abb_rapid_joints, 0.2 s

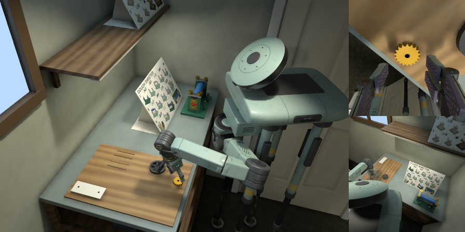R joints -95 108 70 121 49 106 -59, 486 156 72, -26 -13 -96, 43 -90 0, 58. Torso joints 587. Base. Camera 653 1026 1082, -13 -78 -61, -99 14 3
MoveAbsJ [-95.4,108.4,70.3,120.8,49.3,105.7,-58.6], vmax, fine, tool0;
g_MoveTo 57.8;
Set_torso [587.5];
Set_base [0.0,0.0,0.0];

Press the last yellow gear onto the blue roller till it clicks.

MoveAbsJ [-95.2,106.7,73.0,122.8,52.1,103.6,-58.9], vmax, fine, tool0;
